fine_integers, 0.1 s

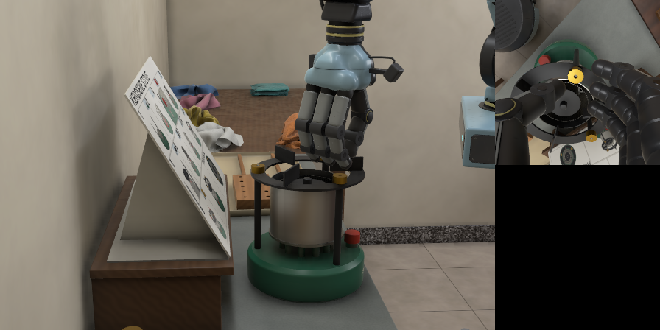R 383 505 1071, 1 0 -100, 46 89 0, 30, tips 0 -28 175, 30 26 178, 0 26 178, -30 26 178. Base. Camera 241 1598 1369, 25 -92 -29, -96 -27 0
38338,50455,107080,7462,30451,-36,3042,0,-2780,17550,3034,2559,17756,0,2591,17783,-3034,2557,17760,0,0,0

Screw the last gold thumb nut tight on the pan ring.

38373,50348,105072,7488,30451,-56,3093,0,-2795,17545,3034,2567,17750,0,2565,17777,-3034,2564,17755,14,5,-1
